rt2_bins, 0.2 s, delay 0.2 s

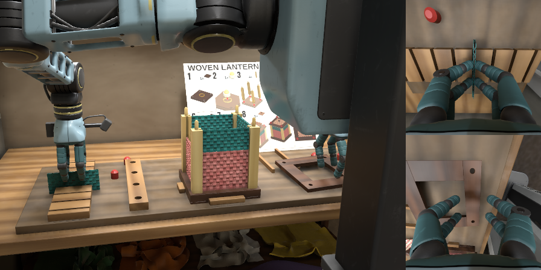R 350 -113 69, 2 0 -100, -98 -19 -2, 46, tips 19 -31 131, 19 31 131, -19 31 131, -19 -31 131. L 402 497 63, 0 0 -100, -100 -7 0, 0, tips 18 8 130, 19 -6 130, -19 -7 131, -19 7 131. Base. Camera -502 333 414, 95 -14 -28, -15 -99 0

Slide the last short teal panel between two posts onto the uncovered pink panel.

0 128 128 128 128 128 128 151 128 128 128 128 128 128 128 128 128 128 128 128 126 110 153 128 128 101 254 128 128 128 128 128 128 128 128 128 128 128 128 128 128 128
